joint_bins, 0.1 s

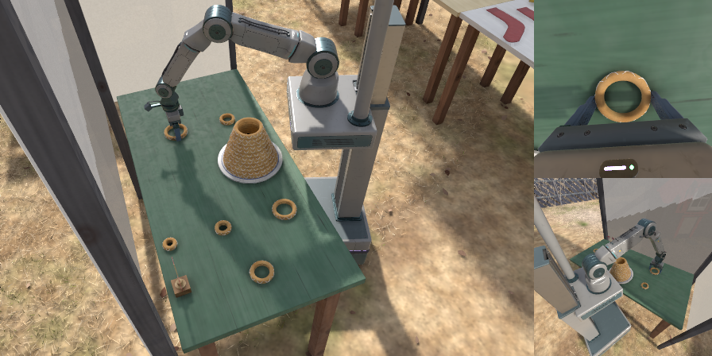R joints 1 64 -4 82 7 34 -28, 646 -34 15, 0 0 -100, 34 -94 0, 97. Torso joints 582. Base. Camera 293 1309 1207, -2 -66 -75, -100 3 0

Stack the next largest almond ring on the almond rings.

125 121 124 134 133 130 125 220 128 128 128 128
